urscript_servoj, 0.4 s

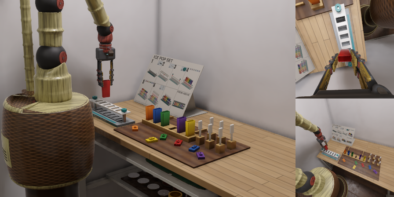R joints -40 2 36 106 1 36 -53, 378 299 182, -1 1 -100, -100 -3 1, 42. Torso joints 264. Base. Camera -406 -1923 767, 40 87 -28, 91 -42 0
servoj([-0.7020, 0.0338, 0.6234, 1.8523, 0.0228, 0.6308, -0.9221])
rq_move(174)
set_torso([0.264])
set_base([0.000, 0.000, 0.0000])

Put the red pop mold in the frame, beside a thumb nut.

servoj([-0.8061, 0.0855, 0.6262, 1.8058, 0.0297, 0.6253, -0.9943])
rq_move(186)
